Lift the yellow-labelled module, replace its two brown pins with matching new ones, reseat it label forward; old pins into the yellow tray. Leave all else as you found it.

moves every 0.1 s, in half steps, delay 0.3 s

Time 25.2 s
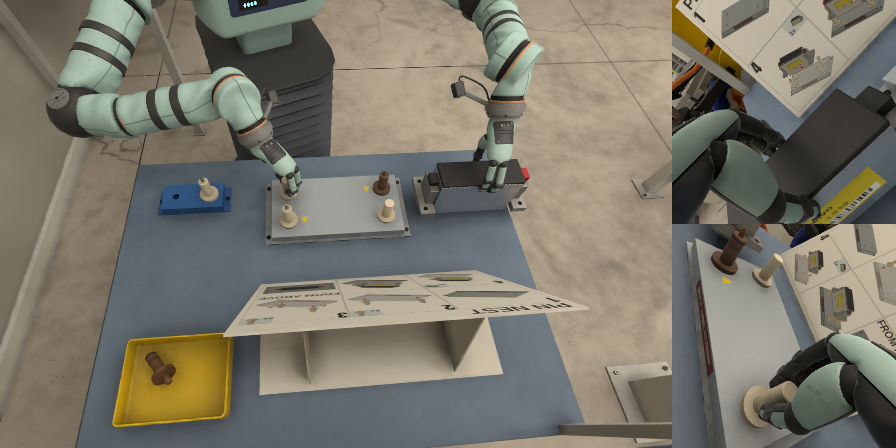C561 R479653359502600501570499428013t513526605i518552605m503551606e387620375 L575640358500600500492500600049t513492605i517430606m503429606e581608454

Rt500505499i500496499m500498499
R496496505t500502500i500499500m500499500
R496494505t500499500i500501500m500501500
Rt500499500i500502500m500502500
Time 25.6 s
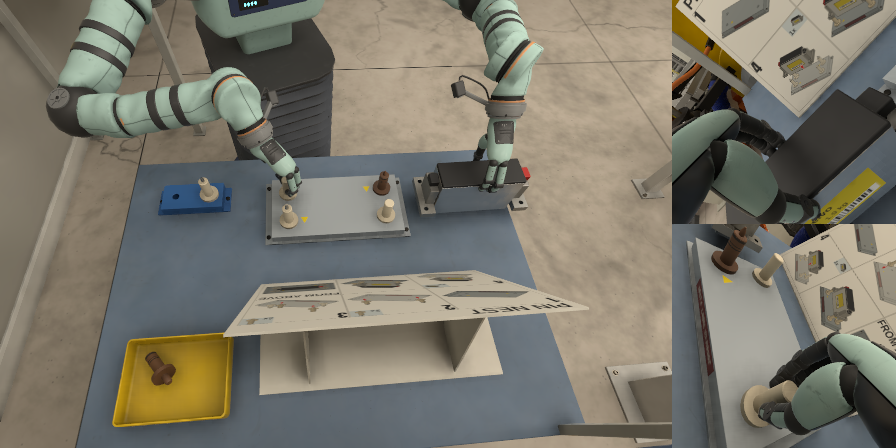C561 R479653359502600501570499428013t513526605i518552605m504551606e387620375 L575640358500600500492500600049t513492605i517430606m503429606e581608454

R496494502t500498500i500502500m500502500
R496484502t500497500i500503500m500503500
R496470505t500494500i500506500m500507500
R498448506t500494500i500506500m500508500
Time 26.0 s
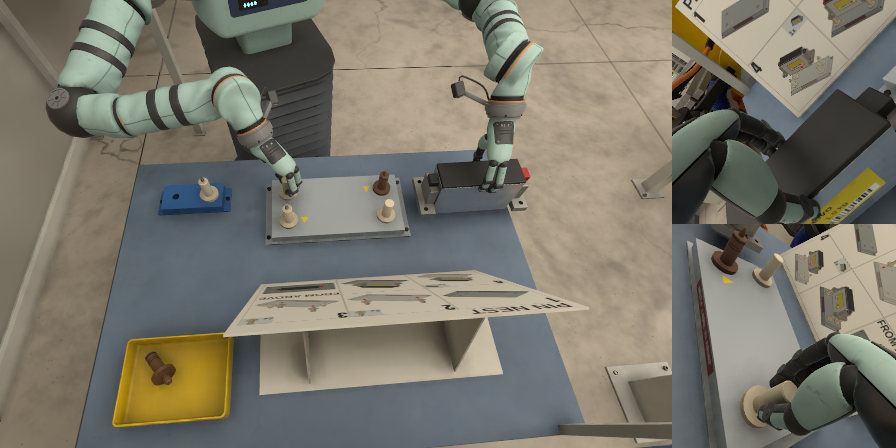C561 R479653359502600501570500428016t513525605i518554605m503553606e387620375 L575640358500600500492500600049t513492605i517430606m503429606e581608454

R505430504m500506500
R532436505
R562454509
R582474509499500502500
